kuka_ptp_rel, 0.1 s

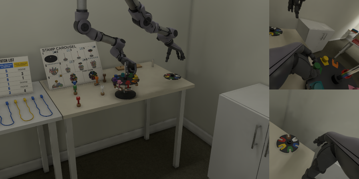R joints 33 -16 36 152 35 -158, 604 17 991, 0 0 -100, 100 0 0, 96, tips 15 -12 123, 26 105 124, 5 106 125, -16 106 122, -40 102 103. L joints -10 -2 77 60 -63 -27, 276 52 927, -39 -72 -58, -92 37 16, 10, tips 15 -29 125, 22 -64 126, 5 -44 74, -11 -40 66, -27 -37 59. Torso joints 769. Base. Camera -595 -1518 1608, 45 79 -41, 87 -49 1

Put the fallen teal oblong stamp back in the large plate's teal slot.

L: GRIP(0.0)
L: SET_thumb({thumb_x 0.3, thumb_y -2.3, thumb_z -0.6})
L: SET_index({index_x 0.1, index_y 3.6, index_z -1.4})
L: SET_middle({middle_x 0.0, middle_y 0.0, middle_z -1.5})
L: SET_ring({ring_x 0.1, ring_y 0.0, ring_z -1.6})
